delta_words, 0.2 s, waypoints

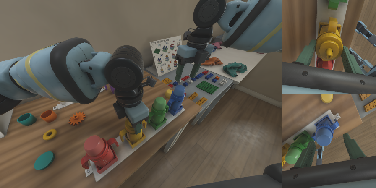R 188 217 342, 2 100 1, 96 -2 29, 62. L -28 299 172, 1 100 0, 52 -1 -85, 56. Base. Head -7 43. Camera 1285, 0 68 73, 100 0 0

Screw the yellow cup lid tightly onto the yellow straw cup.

R right 0 L left 1 away 2 tipaway 1 cw 4 close 9 B500500500 E500500
